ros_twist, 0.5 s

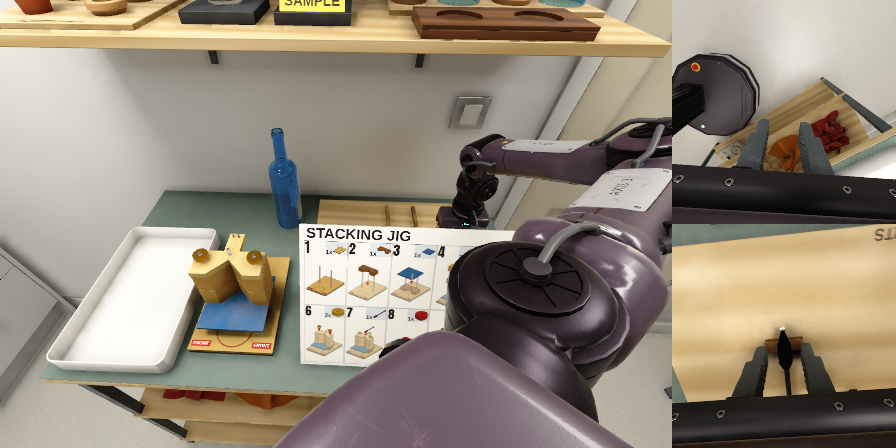R 221 -665 881, 0 0 -100, 79 62 0, 34. L 409 248 1032, 0 0 -100, 100 0 0, 30. Base. Head -49 46. Camera 107 -63 1512, 45 -52 -72, -75 -66 0

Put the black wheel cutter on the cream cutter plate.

right_twist: {linear: {x: 0.000, y: 0.001, z: -0.001}, angular: {x: 0.00, y: 0.01, z: 0.02}}
right_gripper: {position: 0.000}
left_twist: {linear: {x: 0.000, y: 0.000, z: 0.000}, angular: {x: 0.00, y: 0.00, z: 0.00}}
left_gripper: {position: 0.030}
cmd_vel: {linear: {x: 0.000, y: 0.000}, angular: {z: 0.000}}
head: {pan: 0.00, tilt: 0.00}
